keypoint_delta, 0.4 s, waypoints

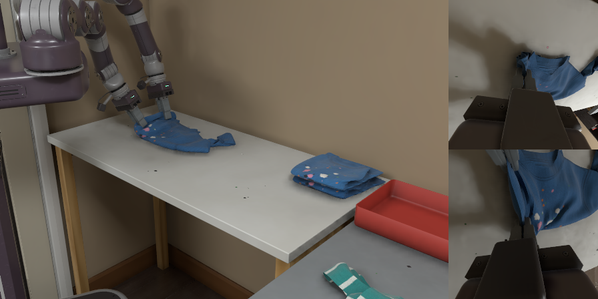R -295 580 1636, 46 88 8, 69 -30 -65, 8. L -217 582 1725, 22 95 -21, 69 -30 -66, 7. Base. Camera 624, 0 38 92, 100 0 0

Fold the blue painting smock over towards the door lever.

R496500503499499502489506512 L496501503489505510498499502 B500500500
